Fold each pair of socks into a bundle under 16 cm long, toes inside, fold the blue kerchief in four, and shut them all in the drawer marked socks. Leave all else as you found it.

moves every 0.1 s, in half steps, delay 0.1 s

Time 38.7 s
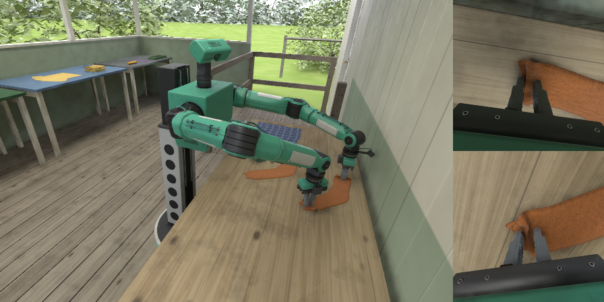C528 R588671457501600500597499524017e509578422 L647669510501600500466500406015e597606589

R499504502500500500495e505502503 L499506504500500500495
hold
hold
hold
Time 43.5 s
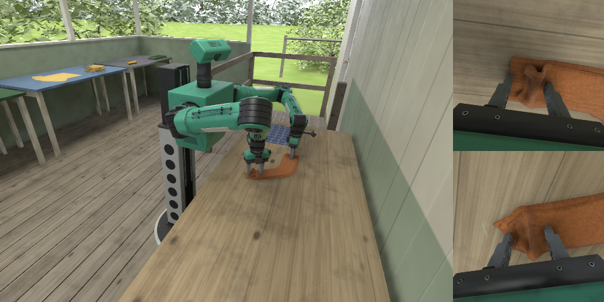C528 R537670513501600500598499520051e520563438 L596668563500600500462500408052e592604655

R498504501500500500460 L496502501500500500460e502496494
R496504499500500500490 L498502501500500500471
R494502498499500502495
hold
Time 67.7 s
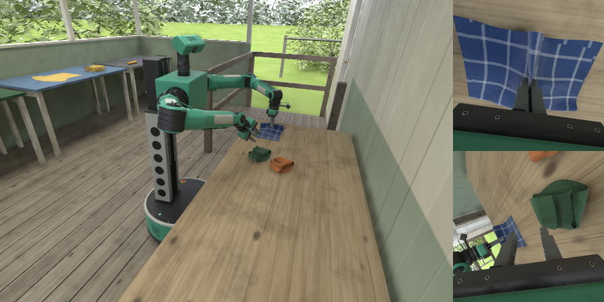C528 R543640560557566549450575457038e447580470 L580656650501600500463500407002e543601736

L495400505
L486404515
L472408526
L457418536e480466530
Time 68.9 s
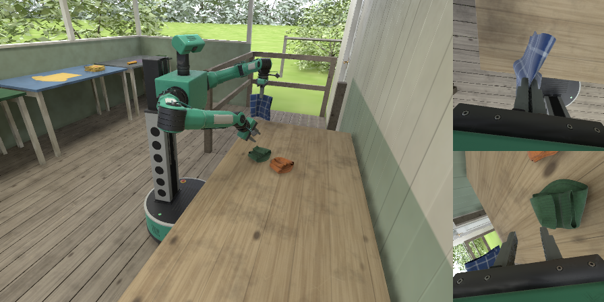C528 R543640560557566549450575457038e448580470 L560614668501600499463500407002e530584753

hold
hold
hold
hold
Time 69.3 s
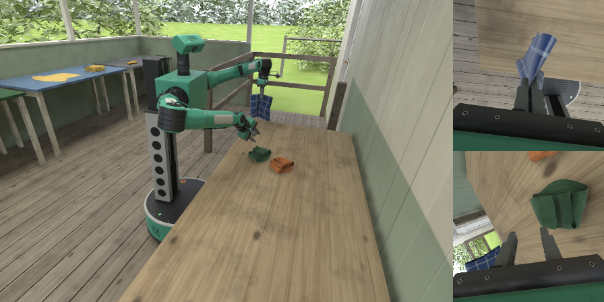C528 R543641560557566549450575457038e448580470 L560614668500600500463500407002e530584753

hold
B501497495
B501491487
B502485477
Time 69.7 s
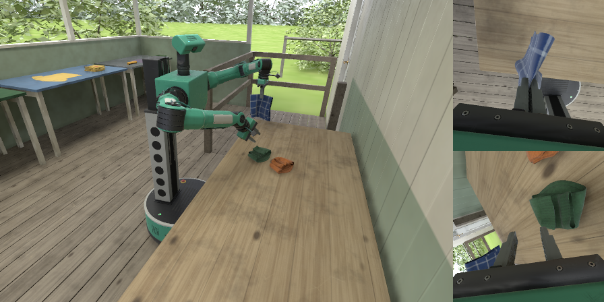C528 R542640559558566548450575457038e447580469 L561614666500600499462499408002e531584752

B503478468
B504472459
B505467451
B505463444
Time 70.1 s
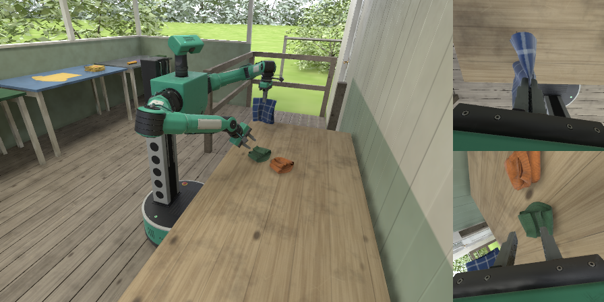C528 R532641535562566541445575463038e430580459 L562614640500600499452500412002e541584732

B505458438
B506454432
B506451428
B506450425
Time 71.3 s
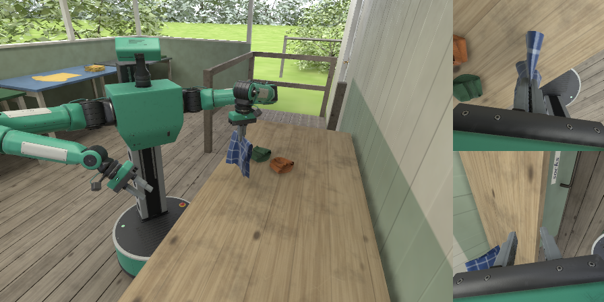C528 R424641429575566494434575505038e298580432 L513614492500600500408500461002e554584579

R499498504 B505462444
B504467451
B504473459
B503479467
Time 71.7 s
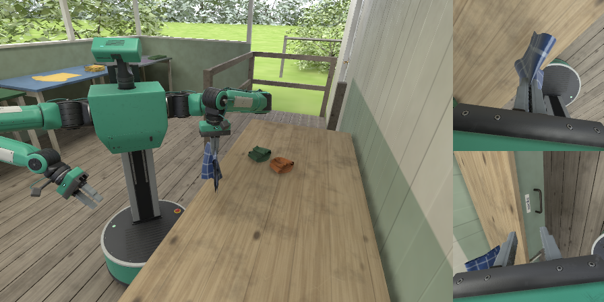C528 R388641416573566481436575516038e262580441 L486614463500600500403500477002e540584540

B503484477
B502490486
hold
hold
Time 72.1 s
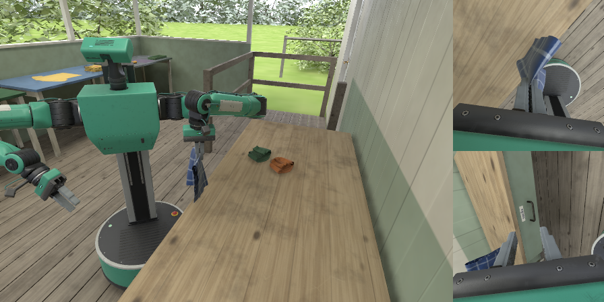C528 R374641412571566477437575520038e248580446 L475614454500600500401500483002e532584524

hold
hold
hold
hold
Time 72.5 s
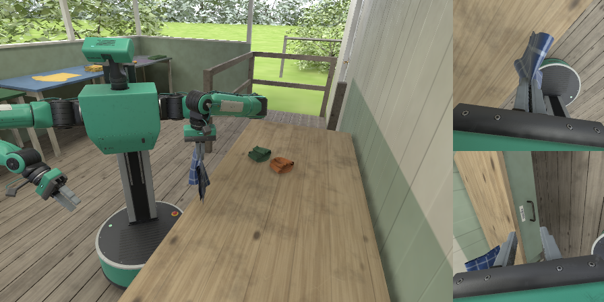C528 R375641412571566477437575520038e248580446 L475614454500600500401500483002e532584524

hold
hold
R503502503
R523520500502498499500
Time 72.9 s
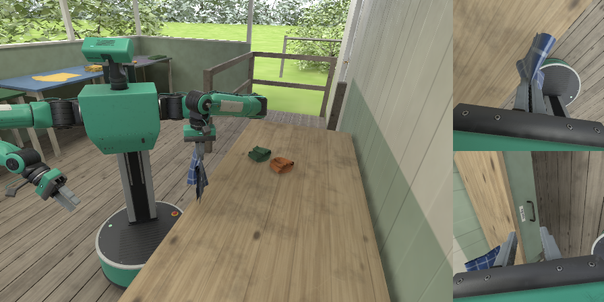C528 R375641412571566477437575520038e248580446 L475614454500600500401500483002e532584524

R544540497504496499500
R561556496504494499500
R571564497505492497500e575522437
R575568498507492498500e583528438
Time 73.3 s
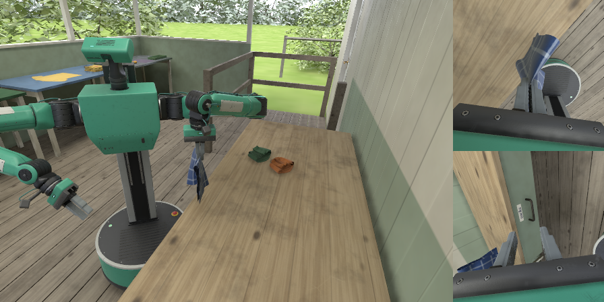C528 R385651412573566482437575520038e256582438 L475614454500600500401500483002e532584524

R575568498507492498500e584536444
R574568495505494497500e586542451
R574568495505494497500
R576568496507492498500
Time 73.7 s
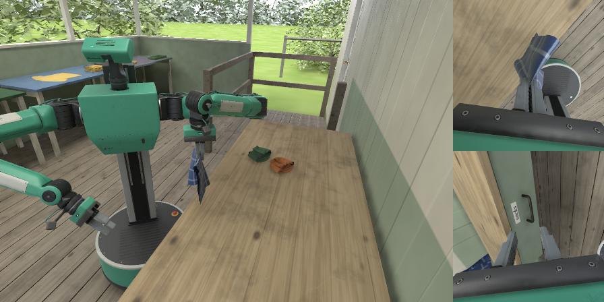C528 R402667410575566489437575520038e275590426 L475614454500600500401500483002e532584524

R574568495507492498500e599524465
R569566496505494497500e601516471
R569564498505494497500e602522476
R569564496504494499500e582554487
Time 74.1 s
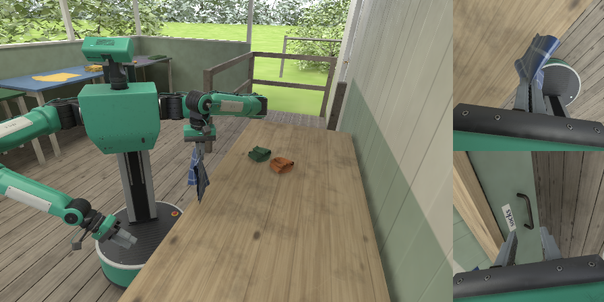C528 R419682410576565497437575520038e296595418 L475614454500600500401500483002e532584524

R574564495502496499500e563584496
R568562500502498499500
R562552500
R549542501
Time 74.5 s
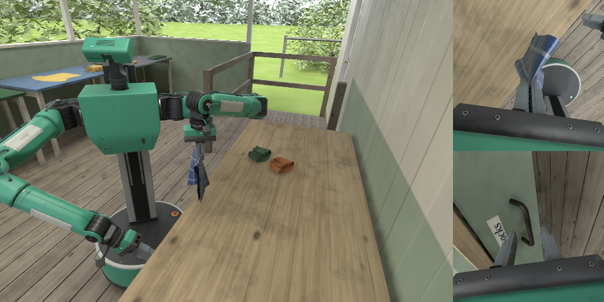C528 R435696409577564502437575520038e311610417 L476614454500600500401500483002e532584524

R537530502
R520514501
hold
R500500500
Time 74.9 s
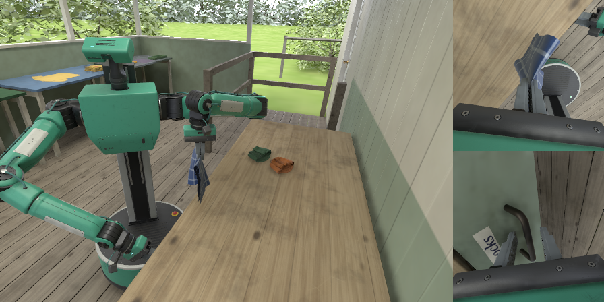C528 R442702409577564501437575520038e320618418 L475614454500600500401500483002e532584524

hold
hold
hold
hold
R500500500500500500462
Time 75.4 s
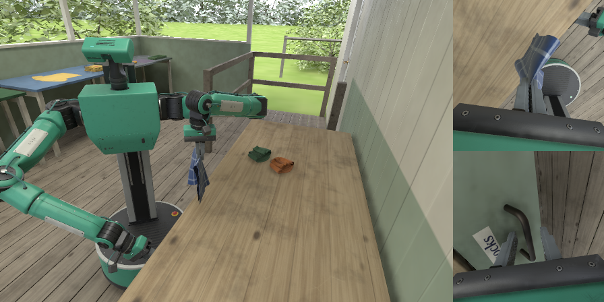C528 R442702409577564501437575520038e320619418 L475614454500600500401500483002e532584524

hold
hold
hold
R497496503
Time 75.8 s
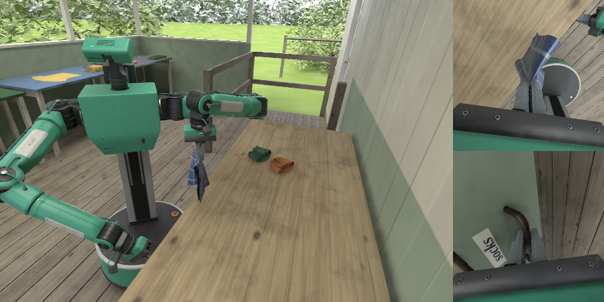C528 R442703409577564501437575520010e320620418 L476614454500600500401500483002e532584524

R486496507
R470496513
R447496521499500502500
R429496526
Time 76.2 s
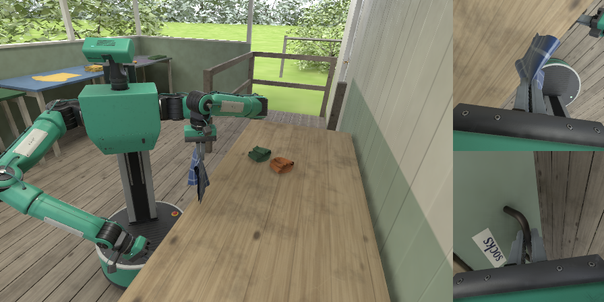C528 R440703410577564501438575520010e318617418 L476614454500600500401500483002e532584524

R413496532
R399496535
R391496537
R386496538
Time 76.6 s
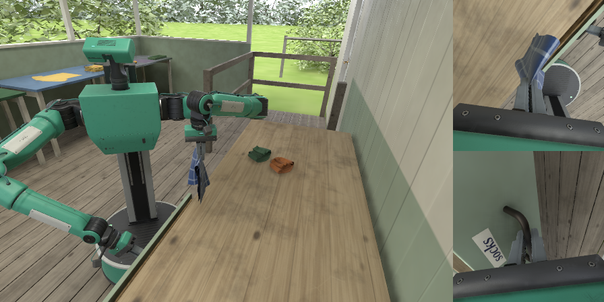C528 R424703415576564502437575520010e303616419 L476614454499600500401499483002e532584524

R389496536
R391496535498502499500
R394496533
R394496533500502500500
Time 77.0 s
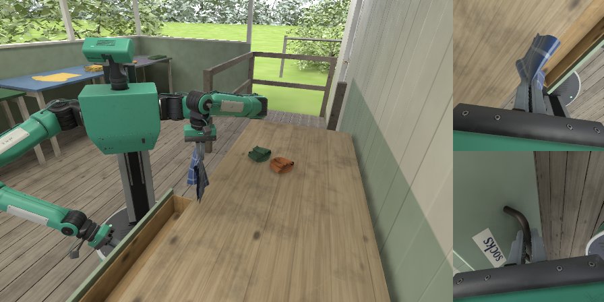C528 R401703423577564501437575520010e277621427 L476614454500600500401499483002e532584524

R403496530
R412496526
R428496520
R442496515
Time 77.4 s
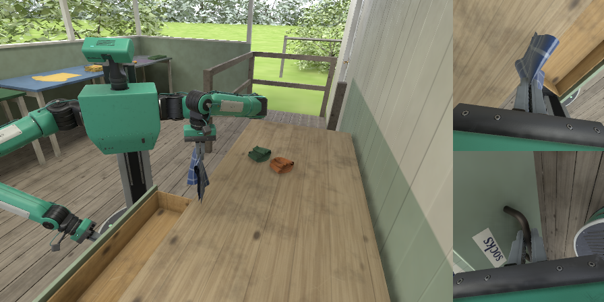C528 R381703430577564501437575521010e261616436 L476614454500600500401500483002e532584524

R456496511499504502500
R469496506
R481496503
hold
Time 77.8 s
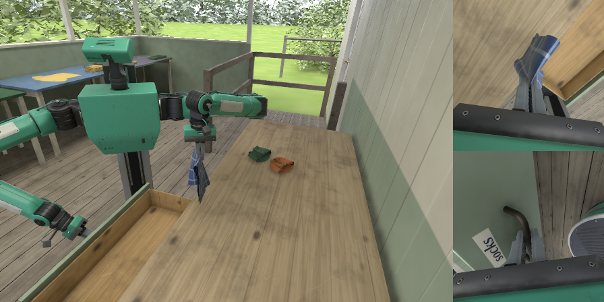C528 R372703433577564500437575521010e254613440 L475614454500600500401500483002e532584524

hold
hold
hold
hold
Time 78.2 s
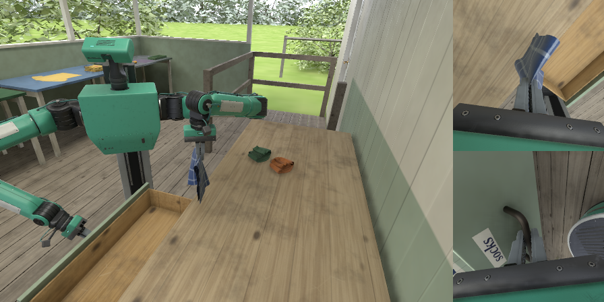C528 R372703434576564500437575521010e254613440 L475614454500600500401500483002e532584524

hold
hold
L472506490500490500500
L442514478500480500500
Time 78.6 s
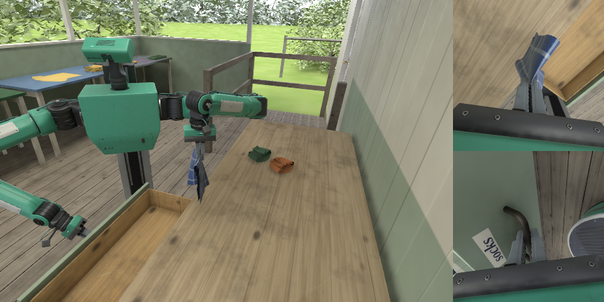C528 R372703434576564500437575521010e254613440 L475614454500600500401500483002e532584524

L419520470500474500500
L410524465498470499500
L406526464498470499500e458494418
L404526464499468502500e452490419
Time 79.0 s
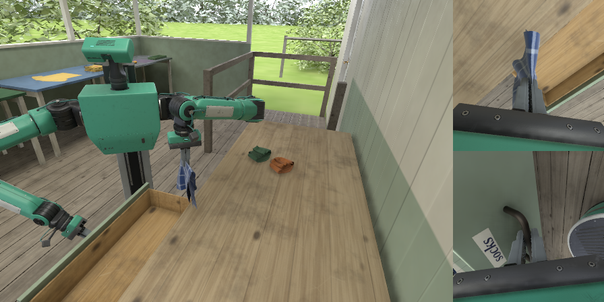C528 R372703434576565500437575521010e254613441 L460618448500600499406500465002e526584510

L404524464499468502500
L407524462498468501500
L409526461498468501500
L410530459498466501500
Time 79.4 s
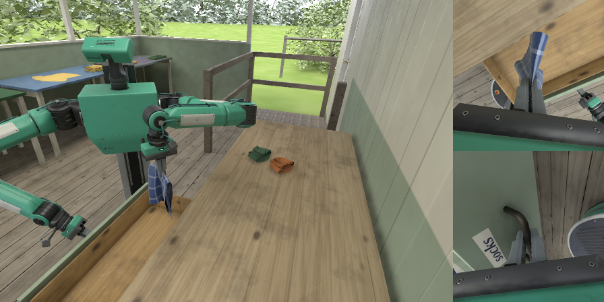C528 R372703434576565500437575521010e253613441 L439624439500600499418499443002e515582492

L416532452498466501500
L420534445498468501500e428508435
L430538438500472500500e429510441
L435542433500476500500e428520445
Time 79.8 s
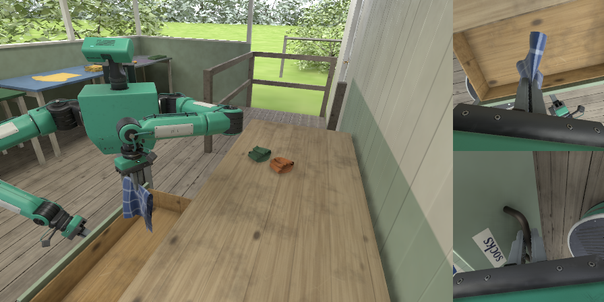C528 R372703434576564500437575521010e253613441 L420632428499600498435498424002e500584477

L445544429500482500500e430522452
L453544423498484501500
L462548419498486499500
L469550417500486500500
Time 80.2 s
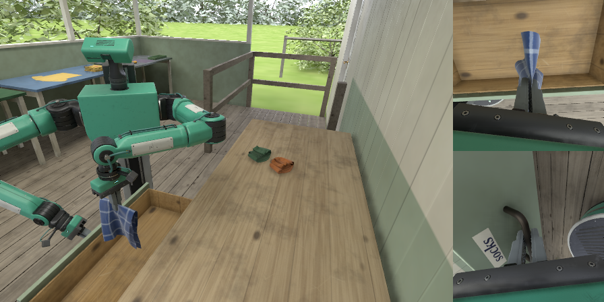C528 R371703434576564500437575521010e253614441 L408642412500600499447499415002e484588466

L471548417500486500500
L473550416498486499500
L473552416498484499500
L475552417500482500500
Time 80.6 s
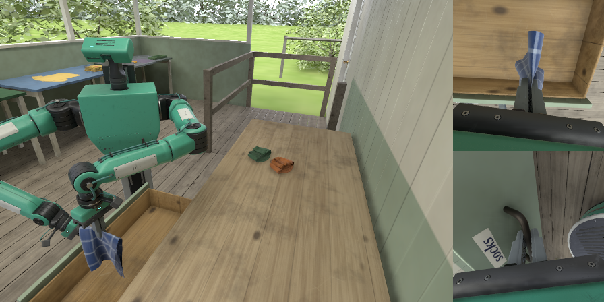C528 R371703434576564500437575521010e253614441 L400653393500600500457500410002e467595458

L477552423498486499500e403530484
L480552437496492501500e411530491
L490550462493496502500e444532493
L501548490493500502500e491528502
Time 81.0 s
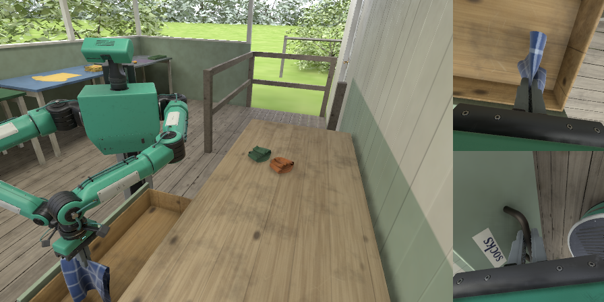C528 R371703434577564500437575521010e253614441 L394665376500600500467500406002e446602454

L510538515491500504500
L516530533489500503500
L520532549486500505500
L522538558486500507500
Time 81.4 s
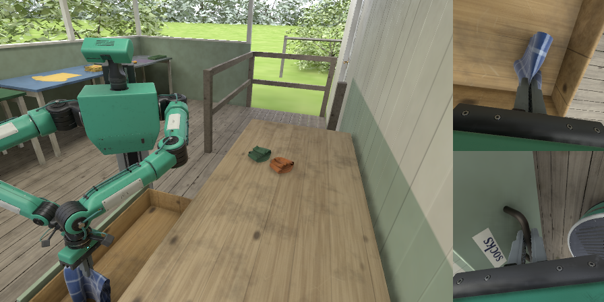C528 R371703434577564500437575521010e253613441 L396675378498600493467493406002e453607455

L521542560484500506500
L520544557484500506500
L518546557484500506500
L520546557484500506500e559520528
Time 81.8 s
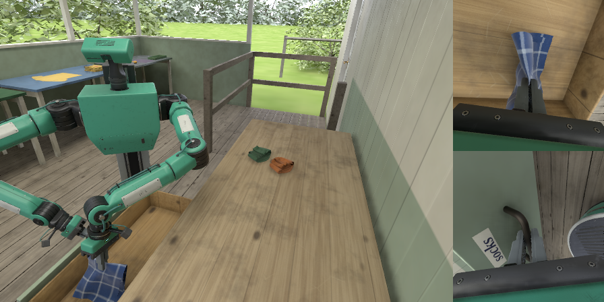C528 R371703434577564500437575521010e253613441 L400684390494598481468480407002e472611461

L520546557486500507500e554520529
L520546555488500507500
L517546550488500505500
L515546545489500503500
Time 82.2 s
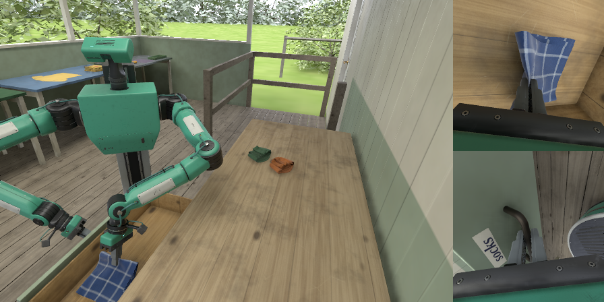C528 R371703434577564500437575521010e253613441 L404695402490595470469468410002e484616467

L511544534491502504500
L508536523495500503500e511522513
L503520511498500501500
hold
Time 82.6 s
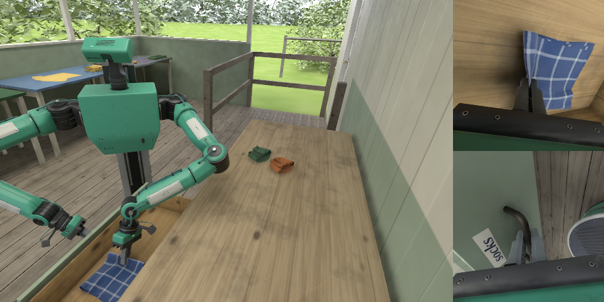C528 R371703434577564500437575521010e253613441 L407705409487592464470462413002e490623472

hold
hold
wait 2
L498498499
hold
